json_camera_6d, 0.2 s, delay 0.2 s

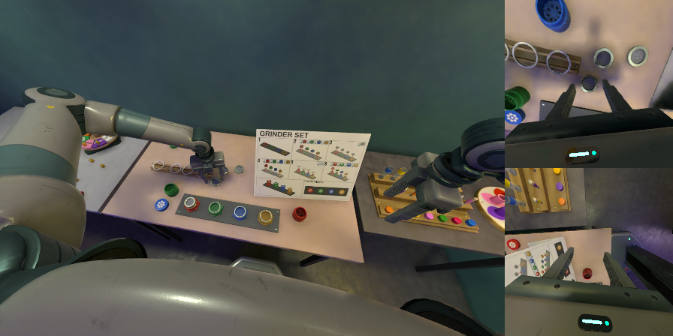R 403 110 490, 0 57 82, -38 76 -53, 74. L -178 53 793, 0 57 82, 98 -16 11, 66. Base. Head 10 55. Camera 1517, 0 -57 -82
{"right": {"position": [0.403, 0.110, 0.490], "rotation": [0.926, 0.310, -0.216, -0.378, 0.759, -0.531], "gripper": 0.074}, "left": {"position": [-0.178, 0.053, 0.793], "rotation": [-0.193, -0.807, 0.558, 0.981, -0.158, 0.110], "gripper": 0.066}, "base": [0.000, 0.000, 0.000], "head": [0.175, 0.959]}

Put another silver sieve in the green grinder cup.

{"right": {"position": [0.403, 0.110, 0.490], "rotation": [0.926, 0.309, -0.218, -0.378, 0.759, -0.531], "gripper": 0.074}, "left": {"position": [-0.178, 0.057, 0.800], "rotation": [-0.192, -0.808, 0.557, 0.981, -0.158, 0.109], "gripper": 0.066}, "base": [0.000, 0.000, 0.000], "head": [0.175, 0.959]}
